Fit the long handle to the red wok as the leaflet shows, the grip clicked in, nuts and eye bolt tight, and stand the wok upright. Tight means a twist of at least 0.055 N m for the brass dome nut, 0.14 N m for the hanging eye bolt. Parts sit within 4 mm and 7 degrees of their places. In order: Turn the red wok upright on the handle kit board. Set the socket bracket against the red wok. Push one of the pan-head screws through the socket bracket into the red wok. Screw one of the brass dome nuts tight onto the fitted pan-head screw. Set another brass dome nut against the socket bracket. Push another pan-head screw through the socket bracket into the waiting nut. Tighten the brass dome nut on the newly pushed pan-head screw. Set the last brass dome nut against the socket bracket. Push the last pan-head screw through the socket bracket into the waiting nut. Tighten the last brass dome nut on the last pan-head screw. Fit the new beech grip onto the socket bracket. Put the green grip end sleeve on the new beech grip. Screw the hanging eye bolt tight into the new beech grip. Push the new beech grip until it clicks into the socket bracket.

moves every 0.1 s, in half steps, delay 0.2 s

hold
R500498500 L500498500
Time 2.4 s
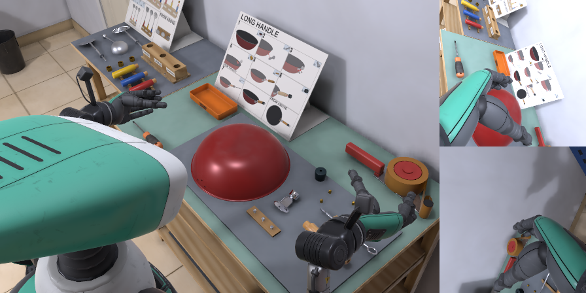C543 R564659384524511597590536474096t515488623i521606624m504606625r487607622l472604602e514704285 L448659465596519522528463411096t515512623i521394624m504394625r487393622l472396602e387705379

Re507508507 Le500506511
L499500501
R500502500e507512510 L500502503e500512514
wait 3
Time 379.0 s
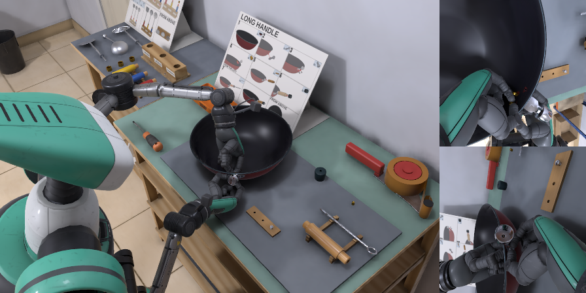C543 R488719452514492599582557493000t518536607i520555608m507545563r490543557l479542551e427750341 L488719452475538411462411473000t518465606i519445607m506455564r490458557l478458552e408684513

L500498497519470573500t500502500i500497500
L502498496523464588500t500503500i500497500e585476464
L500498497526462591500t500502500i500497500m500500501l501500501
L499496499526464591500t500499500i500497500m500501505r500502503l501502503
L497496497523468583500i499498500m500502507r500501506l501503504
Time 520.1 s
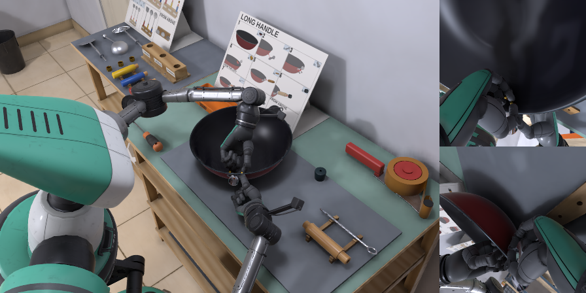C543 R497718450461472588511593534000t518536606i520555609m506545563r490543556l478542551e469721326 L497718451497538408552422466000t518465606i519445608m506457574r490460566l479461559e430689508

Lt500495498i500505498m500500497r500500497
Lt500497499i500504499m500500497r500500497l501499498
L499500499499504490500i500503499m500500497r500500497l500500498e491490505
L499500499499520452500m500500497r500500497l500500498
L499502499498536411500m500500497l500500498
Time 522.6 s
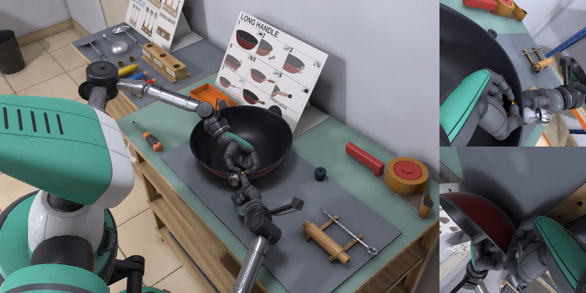C543 R497718450461472588511593534000t520536606i520555609m506545563r490543556l478542551e469721326 L498719451497538408407465489003t519467606i519442608m506455563r490457556l478458551e396675515

L497498497500484538500
L496498498501476559500t500499500
L497500500502470572500t500498500i499499500
L497500500502464589500
L497498500504458603500e579544497
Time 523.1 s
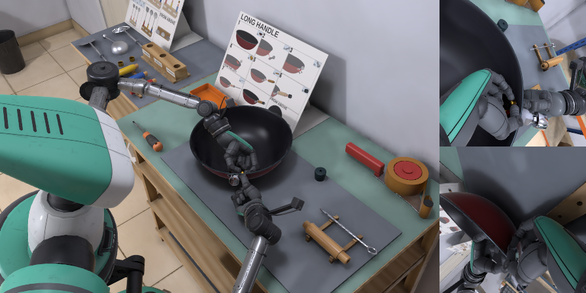C543 R497718450461472588511593534000t520536606i520555609m506545563r490543556l478542551e469721326 L497719451497537407424439478004t519467606i519442608m506455563r490457556l478458551e399677515

L499496499504456609500i500498500m500501502r500501502l500501501
L500494497505458611500m500501504r500502504l500501503
L499496499504458612500t499500500m500501505l501501504
Rt500508497 L499496499503462596500l501501502
L497496497501478557500r500500501
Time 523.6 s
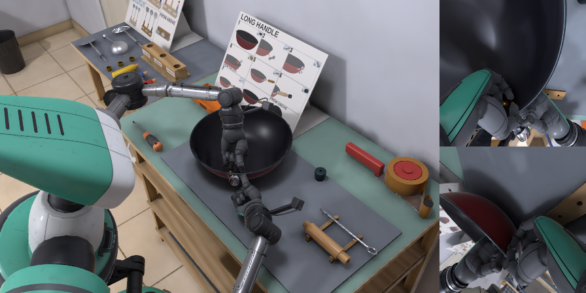C543 R497718450461472588511593534000t520536606i520555609m506545563r490543556l478542551e469722326 L497719451498537407506407463003t519466606i518440607m506456565r490459558l478459552e418685513

hold
hold
L499498499500502500500
hold
hold
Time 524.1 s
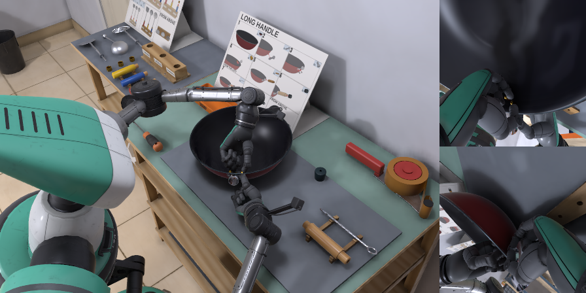C543 R496718450461472588511593534000t519536607i520555609m506545563r490543556l478542551e469722326 L496718451498538407552421466003t518466606i518439607m506456568r490459560l479460554e430689509

Li499500500
Lm500500503r500500503l500501503
L500498500500498503500t499496501i500504501m500500506r500501506l500501505
L500498500500498506500
L499498499500498506500t500496500i501505500
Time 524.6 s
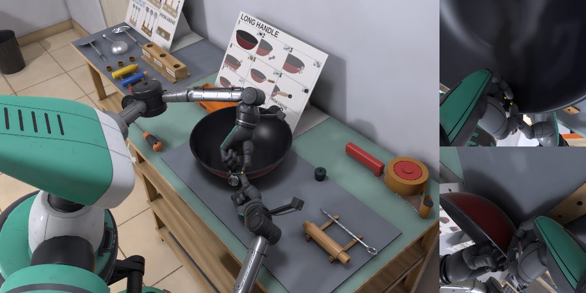C543 R497718450461472588511593534000t519536607i520555609m506545563r490543556l478542551e469722326 L496718451497538408552421466004t518466606i518439607m506456568r490459561l479460555e430689509

Lt501502499i501506499
L499500499499508476500i501506499m500500501
L500502500499524438500t500500499i500502499
L500500500498536414500t500496498i500502498m500500498r500499498l501500499
L500500500499538405500t501492497i501504497m500500497r500500497l501500497
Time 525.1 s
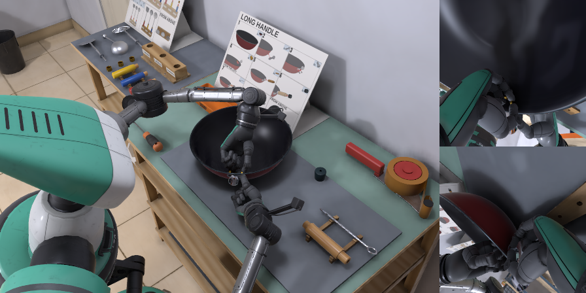C543 R497718450461472588511593534000t519536607i520555609m506545563r490543556l478542551e469722326 L497718451497538407549420466000t518465606i519445608m506456574r490460566l478461559e429689509

L500500500497538404500i501506496m500500497
L500500500497538404500t500493497i501507496m500500497r500500497l501500497
L500502500497538407500m500500497r500500497l500500498
L500500500498536411500m500500497l500500498
L501500499498532416500m500500497r500500497l500500498
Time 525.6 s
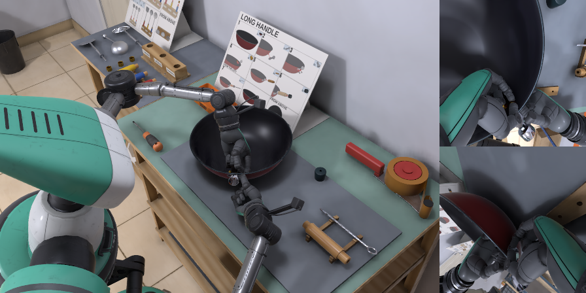C543 R497718450461472588511593534000t518536607i520555609m506545563r490543556l478542551e469722326 L497719451497537407461414467000t519464606i519445608m506456571r491460563l479461556e407682515

L501500499497528426500m500500497l500499498
L503500500498526433500
L503500500497520448500m500500497r499499498l500499498
L503500500498510472500
L500502500
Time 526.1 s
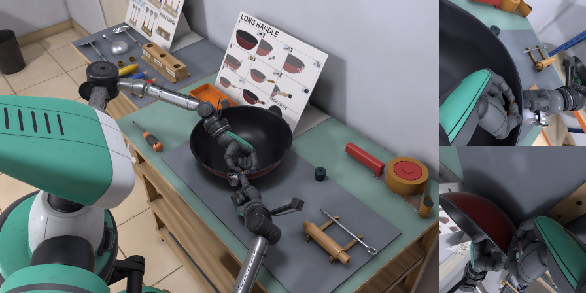C543 R497718450461472588511593534000t518536607i520555609m506545563r490543556l478542551e469722326 L498719451496538408405469491000t519464606i519445608m507456566r491460559l479460553e396675515

Lt498493497m500499498r500499499l500499499
hold
Lt499496498i501504498m500499500
Lt500499500i500501500m500501501r500501500l500501500
Lt500501500i500499500
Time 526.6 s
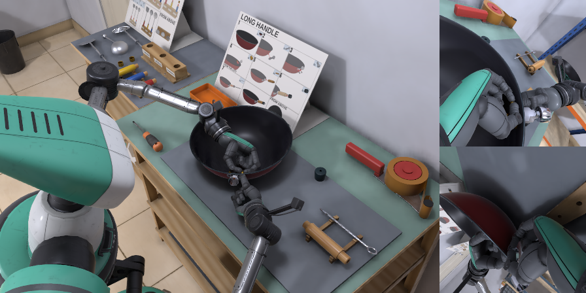C543 R497718450461472588511593534000t518536607i520555609m506545563r490543556l478542551e469722326 L498718451497538408403476494000t519464606i519445608m507455563r490459557l478459551e396675515

Lt500502500i500498500
L500502500t499503500i499497500
Lt499504500i499497500
Li500498500
Lt499503500
